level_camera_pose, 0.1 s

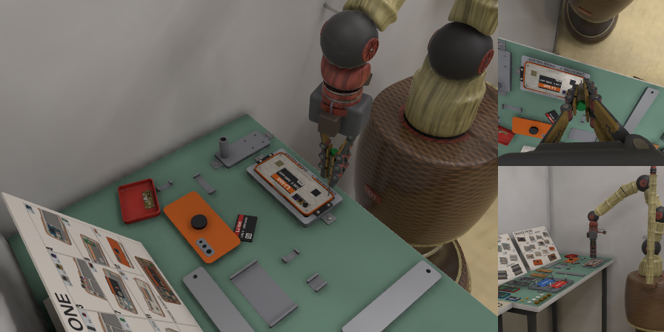R 132 625 581, 0 100 0, 83 0 -56, 10. Base. Camera 1567, -3 72 69, 100 4 0
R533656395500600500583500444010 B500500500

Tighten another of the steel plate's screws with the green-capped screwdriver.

R533657395500600500545500411000
